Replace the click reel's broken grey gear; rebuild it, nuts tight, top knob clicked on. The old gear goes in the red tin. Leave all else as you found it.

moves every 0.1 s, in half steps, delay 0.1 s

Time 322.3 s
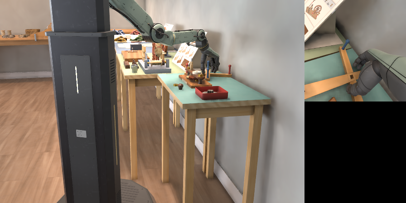C517 R595594733499600500583500556068t519512649i531599650m508600650r487549580e507526658

R500514500
R499504498500502500500
hold
hold
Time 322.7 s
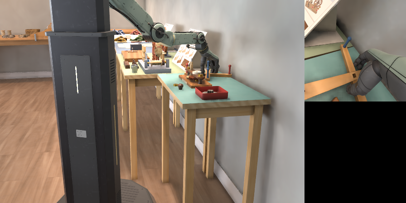C517 R595596733499600500583500556068t519512649i531599650m508600650r487549580e507526658

Rt500502500i500498500m500498500
Rt500505500i500495500m500495500
Rt500505500
Rt500505500i500495500m500495500
Rt500504500i500495500m500495500
Rt500504500i500495500m500495500
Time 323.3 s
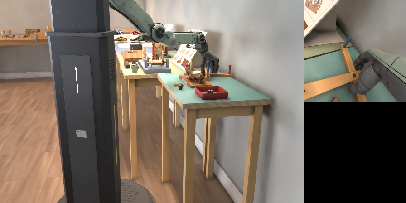C517 R595596733499600500583500556058t519517649i531594650m508595650r487549580e507526658

Rt500499500i500501500m500501500
R498498501t501511499i500496499m500496499r500500499
Rt502523496i499490498m499490497r500500496
Rt502532493i499484497m499484496
